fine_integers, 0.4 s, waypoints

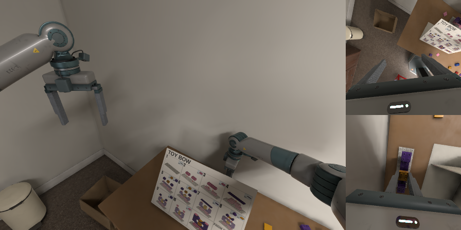R 717 -289 842, 0 0 -100, -83 56 0, 30. L 599 313 1278, 0 0 -100, 0 -100 0, 128. Base. Camera 148 2 1567, 86 1 -50, 2 -100 0
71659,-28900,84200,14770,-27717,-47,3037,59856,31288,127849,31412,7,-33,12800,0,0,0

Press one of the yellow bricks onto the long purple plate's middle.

71639,-28945,83890,14807,-27723,-9,0,59865,31262,127850,31409,5,-48,12800,7,-1,1
